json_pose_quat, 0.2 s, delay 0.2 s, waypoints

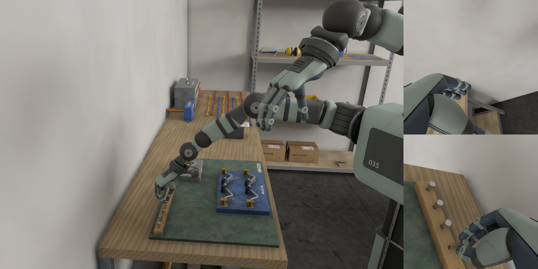R 624 -485 931, 1 0 -100, 100 -10 1, 3, tips 13 30 104, 20 47 105, 4 46 105, -8 34 51. L 568 58 1415, 0 0 -100, -100 0 0, 81, tips 13 10 103, 18 -89 104, 3 -89 105, -11 -90 102. Base. Camera 951 507 1613, -40 -84 -38, -90 43 2
{"right": {"position": [0.624, -0.485, 0.931], "rotation": [0.001, 0.740, 0.673, 0.003], "gripper": 0.003, "thumb": [0.013, 0.030, 0.104], "index": [0.020, 0.047, 0.105], "middle": [0.004, 0.046, 0.105], "ring": [-0.008, 0.034, 0.051]}, "left": {"position": [0.568, 0.058, 1.415], "rotation": [0.000, -0.707, 0.707, 0.002], "gripper": 0.081, "thumb": [0.013, 0.010, 0.103], "index": [0.018, -0.089, 0.104], "middle": [0.003, -0.089, 0.105], "ring": [-0.011, -0.090, 0.102]}, "base": [0.000, 0.000, 0.000]}

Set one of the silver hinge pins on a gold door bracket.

{"right": {"position": [0.564, -0.496, 0.986], "rotation": [0.002, 0.737, 0.676, 0.003], "gripper": 0.000, "thumb": [0.013, 0.040, 0.101], "index": [0.019, 0.042, 0.103], "middle": [0.005, 0.042, 0.103], "ring": [-0.008, 0.034, 0.049]}, "left": {"position": [0.567, 0.058, 1.415], "rotation": [0.000, -0.707, 0.707, 0.001]}, "base": [0.000, 0.000, 0.001]}
